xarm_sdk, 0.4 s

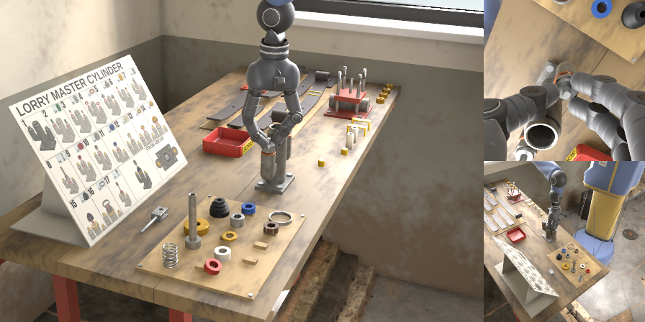R 742 -113 138, 0 -1 -100, 99 11 0, 10, tips 0 -17 177, 15 16 178, -15 15 179. Base. Camera 775 1106 629, 2 -91 -41, -100 -3 2
arm.set_servo_cartesian([741.5, -113.1, 137.9, -180.0, 0.7, 96.2])
arm.set_gripper_position(54)
arm.move_thumb(0.0, -16.7, 176.6)
arm.move_index(15.2, 15.8, 178.1)
arm.move_middle(-15.2, 15.1, 178.5)
base.move(0.0, 0.0, 0.0)

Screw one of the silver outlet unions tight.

arm.set_servo_cartesian([741.3, -114.9, 141.5, -179.0, 0.4, 135.8])
arm.set_gripper_position(50)
arm.move_thumb(0.0, -16.4, 176.5)
arm.move_index(15.2, 15.7, 178.0)
arm.move_middle(-15.2, 15.2, 178.6)
